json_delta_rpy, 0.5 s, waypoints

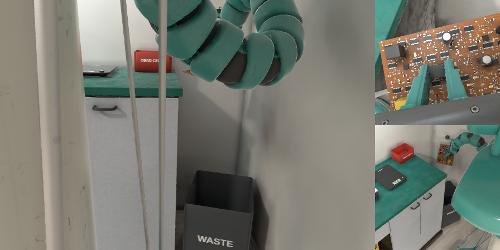R 615 -373 810, 51 16 -85, 50 -85 14, 21. Camera -286 -189 899, 94 -11 -31, -10 -99 4

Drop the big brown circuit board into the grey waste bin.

{"arm": {"position": {"x": -23.7, "y": -50.3, "z": -95.3}, "rotation": {"roll": -4.2, "pitch": -2.3, "yaw": 14.1}, "grip": 0.00}}
